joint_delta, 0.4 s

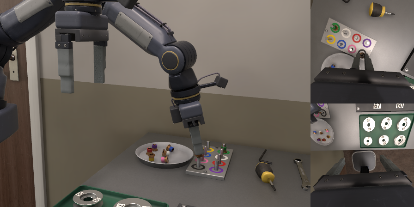R joints -24 40 11 80 -25 73 43, 482 -6 237, 0 0 -100, 0 -100 0, 110. L joints -6 62 -9 62 -24 45 33, 674 193 60, 25 7 -97, 28 -96 0, 13. Torso joints 528. Camera 761 -518 327, -26 94 -22, 96 27 3

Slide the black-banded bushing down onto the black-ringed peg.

L502510498499499490502487
